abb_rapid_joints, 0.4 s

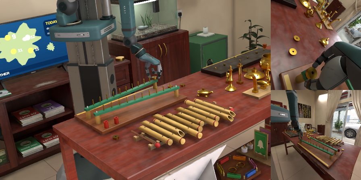R joints -91 57 123 -38 0, 40 452 872, 0 0 -100, -1 100 0, 20, tips 14 22 124, 17 70 125, 7 44 73. Torso joints 801. Base. Camera 1891 1069 1551, -87 -34 -36, -33 94 -10
MoveAbsJ [-90.6,57.4,123.3,-37.5,0.0], vmax, fine, tool0;
g_MoveTo 19.6;
Set_thumb [14.1,22.1,124.2];
Set_index [16.9,69.5,125.5];
Set_middle [6.8,43.9,73.4];
Set_torso [800.8];
Set_base [0.0,0.0,0.0];

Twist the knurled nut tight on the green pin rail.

MoveAbsJ [-90.5,57.4,123.3,-37.5,-0.1], vmax, fine, tool0;
g_MoveTo 3.2;
Set_thumb [0.3,34.7,124.4];
Set_index [30.4,57.5,125.1];
Set_middle [6.8,43.9,73.0];
